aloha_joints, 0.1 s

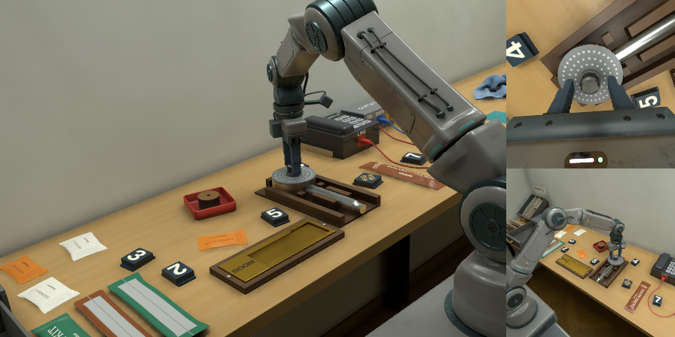R joints -1 49 -26 75 22 60 89, 663 -151 72, 0 -1 -100, -90 44 -1, 50. Torso joints 481. Camera -254 667 571, 74 -56 -38, -63 -77 -8
[-0.019, 0.855, -0.454, 1.309, 0.381, 1.056, 1.548, 0.45, 0.481]

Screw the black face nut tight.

[-0.014, 0.830, -0.451, 1.291, 0.370, 1.096, 1.525, 0.45, 0.481]
